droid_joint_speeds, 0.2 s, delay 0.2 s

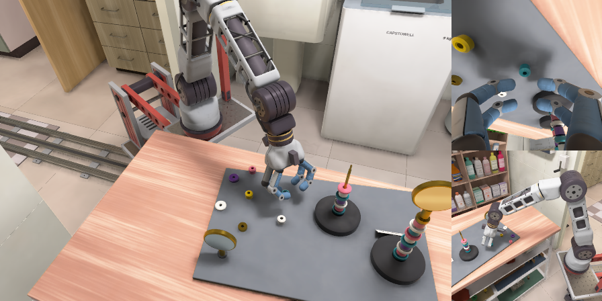R joints 11 16 104 1 40 -90, 897 -116 904, 35 -6 -93, 20 98 1, 31, tips 18 -24 131, 18 23 130, -18 23 130, -18 -23 130. Torso joints 211. Base. Camera 1229 -546 1607, -57 41 -71, 64 76 -7

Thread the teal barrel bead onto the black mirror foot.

[0.02, 0.05, 0.08, 0.01, -0.14, -0.03, 0.75, 0.000, 0.000, 0.000, 0.000, 0.000, 0.000, 0.000, 0.000, 0.000, 0.000, 0.000, 0.000, 0.000, 0.000, 0.000, 0.00]
